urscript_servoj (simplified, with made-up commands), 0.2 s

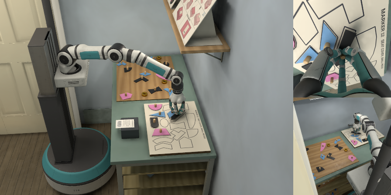R joints 20 72 40 -5 63 62, 762 -283 58, 4 -10 -99, 17 -98 11, 11, tips 0 -12 146, 13 -4 147, 9 12 146, -8 11 147, -11 -4 146. Torso joints 673. Base. Camera 446 -1825 1353, 6 80 -60, 100 -8 -1
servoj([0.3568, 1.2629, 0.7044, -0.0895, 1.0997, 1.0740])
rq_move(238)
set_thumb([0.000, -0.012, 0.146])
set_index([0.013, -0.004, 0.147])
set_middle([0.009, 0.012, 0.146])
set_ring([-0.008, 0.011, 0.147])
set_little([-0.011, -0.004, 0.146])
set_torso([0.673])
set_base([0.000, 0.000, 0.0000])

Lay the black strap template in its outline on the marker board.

servoj([0.3560, 1.2713, 0.6959, -0.0894, 1.1001, 1.0746])
rq_move(255)
set_thumb([0.001, 0.000, 0.139])
set_index([-0.005, 0.003, 0.135])
set_middle([-0.003, -0.004, 0.135])
set_ring([0.005, -0.004, 0.135])
set_little([0.005, 0.001, 0.135])
